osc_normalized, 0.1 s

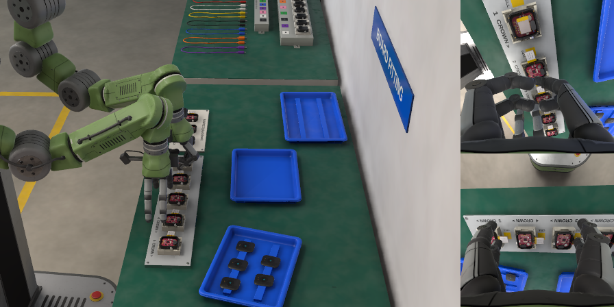R 448 -101 867, 1 -5 -100, -8 100 -5, 126, tips 18 -74 147, 18 74 147, -18 74 147, -18 -74 147. L 474 46 875, 7 -1 -100, 98 -18 7, 0, tips 0 0 147, 18 -11 108, -18 -11 108, -18 12 108. Base. Camera 776 -1388 1883, -9 83 -55, 99 11 0

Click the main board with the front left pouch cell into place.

[0.000, 0.000, 0.000, 0.000, 0.000, 0.000, -1.00, 0.000, 0.000, 0.000, 0.000, 0.000, 0.000, 0.000, 0.000, 0.000, 0.000, 0.000, 0.000, -0.006, -0.001, -0.038, 0.000, 0.000, 0.000, 0.99, 0.000, 0.000, 0.000, 0.000, 0.000, 0.000, 0.000, 0.000, 0.000, 0.000, 0.000, 0.000, 0.000, 0.000, 0.000]
